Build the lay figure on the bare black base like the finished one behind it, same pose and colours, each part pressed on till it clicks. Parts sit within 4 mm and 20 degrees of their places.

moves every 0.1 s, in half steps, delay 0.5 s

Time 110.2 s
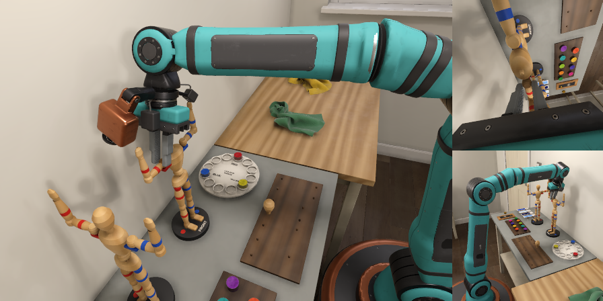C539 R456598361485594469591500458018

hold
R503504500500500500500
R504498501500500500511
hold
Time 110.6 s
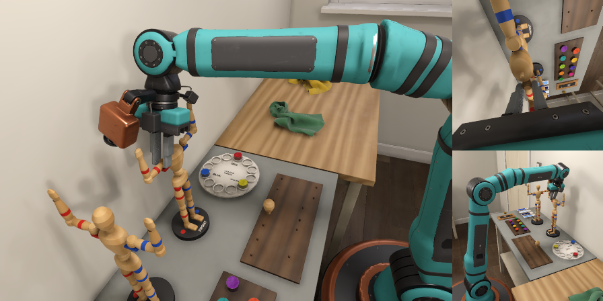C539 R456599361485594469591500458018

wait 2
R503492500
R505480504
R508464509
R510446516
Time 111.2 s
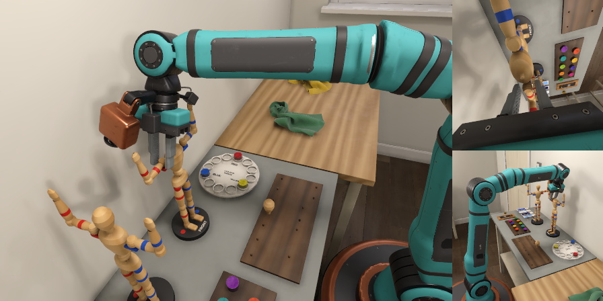C539 R456600362486594468591500458029

R508436521
R502440510500502500500
R497454495
R495482482
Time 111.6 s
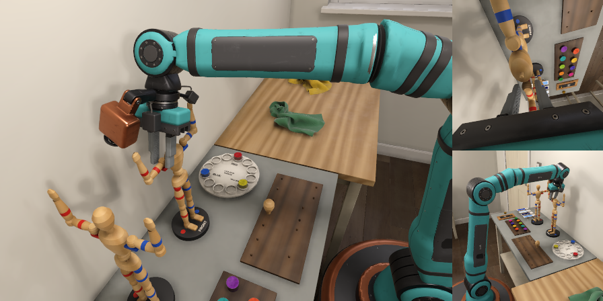C539 R457598362486594469591500458029

R494506476500498500471
R496526483
R499532492
R501526498
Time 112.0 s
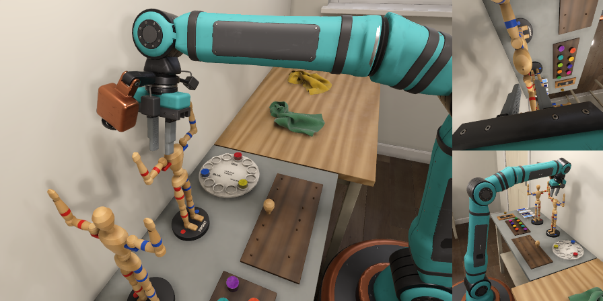C539 R458590364485594469591500458029

hold
hold
hold
hold
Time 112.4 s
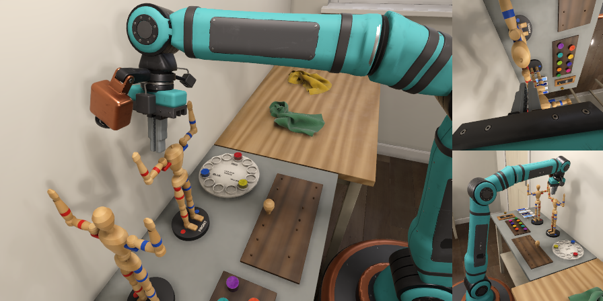C539 R456590361486594469591500458000

R503500500
R503504500
R504508498
R503512500
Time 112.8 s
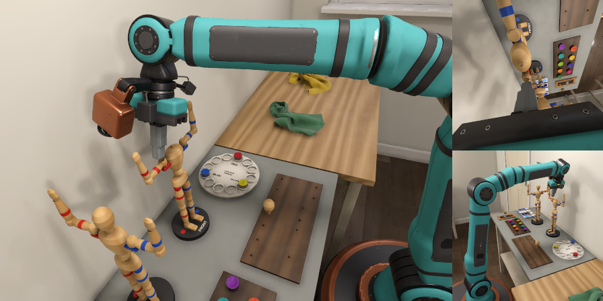C539 R456593361486594469591500458000

R503512500
R503514500
R503514500
R503514500
R500518500
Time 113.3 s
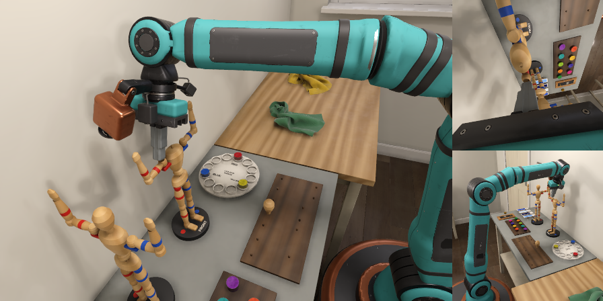C539 R456594361486594469591500458000

R500522500500500500500
R500524500
hold
hold
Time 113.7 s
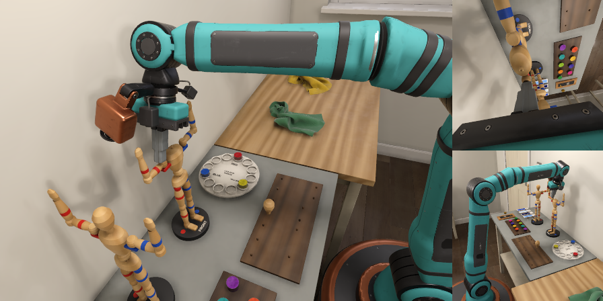C539 R456596361485594469591500458000

hold
R503510500
R503500500
R503498500500500500500
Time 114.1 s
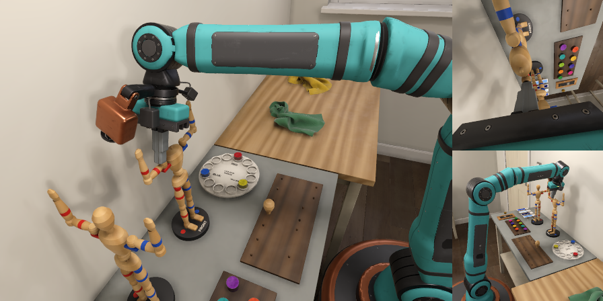C539 R456596360485594468591501458000

R506496500
R507484504
R511468509
R521452513
R535446515500500500540
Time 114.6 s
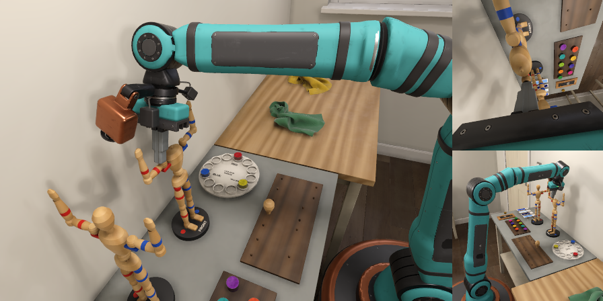C539 R456596361485594468591500458000

R560458513500502500540
R584480513500504500536
R606510513496516502500
R617536515495530503500
